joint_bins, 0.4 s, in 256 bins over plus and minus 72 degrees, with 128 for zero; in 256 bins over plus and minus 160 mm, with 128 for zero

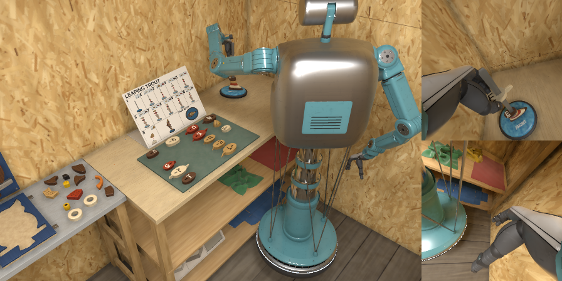R joints -31 28 -17 80 43 -19 -23, 100 -281 638, -28 3 -96, 91 34 -25, 96, tips 15 -12 123, 21 106 124, 4 106 125. L joints 56 39 -16 63 63 -80 -12, 597 381 1099, -6 -25 -97, -97 23 0, 27, tips 15 -26 124, 21 -68 126, 4 -67 125. Torso joints 421. Base. Camera -1324 355 1950, 79 7 -61, 5 -100 -5

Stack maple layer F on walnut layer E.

128 128 128 128 128 128 128 255 128 128 128 128 128 128 128 128 128 117 123 129 118 128 143 116 32 128 128 128 128 128 128 128 128 128 128 128 128 128
